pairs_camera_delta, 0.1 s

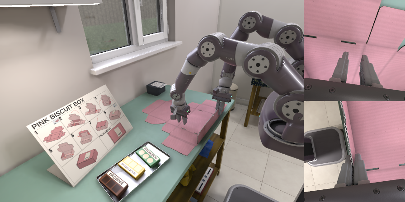R 393 67 974, -14 96 22, -77 -25 58, 7. L 174 113 943, 24 71 66, -77 -27 57, 27. Base. Camera 600, -8 -88 -47

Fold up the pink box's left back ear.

R: position x=+0 y=+1 z=+0 rotation rx=-0.4 ry=+0.0 rz=-0.1 grip=-7 | L: position x=-49 y=+17 z=-18 rotation rx=+4.1 ry=-0.4 rz=+0.2 grip=-13 | base forward=+0 left=+0 turn_left=+0.0
